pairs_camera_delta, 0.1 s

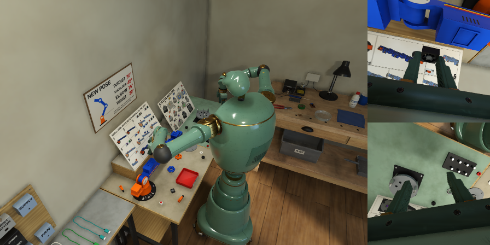R 302 -147 1978, 0 79 61, 14 61 -78, 65. L -216 188 1610, -38 60 71, -45 55 -70, 29. Base. Camera 1354, -1 -79 -62

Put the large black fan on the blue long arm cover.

R: position x=+0 y=+0 z=+0 rotation rx=+0.1 ry=+0.0 rz=-0.1 | L: position x=-4 y=+30 z=-32 rotation rx=-0.1 ry=+0.3 rz=+0.3 grip=-29 | base forward=+0 left=+0 turn_left=+0.0
